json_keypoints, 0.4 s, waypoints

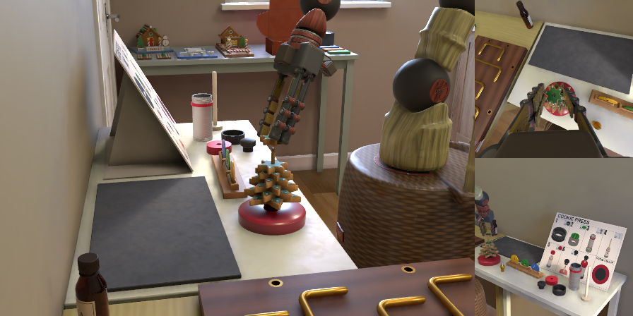R 404 179 197, 37 33 -87, 48 -87 -12, 42. Camera 563 1211 512, -8 -94 -34, -100 8 0
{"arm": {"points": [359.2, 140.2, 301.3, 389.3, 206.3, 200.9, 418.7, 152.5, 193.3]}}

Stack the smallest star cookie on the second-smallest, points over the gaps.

{"arm": {"points": [358.8, 140.4, 298.9, 389.6, 204.5, 198.1, 416.9, 154.6, 190.9]}}
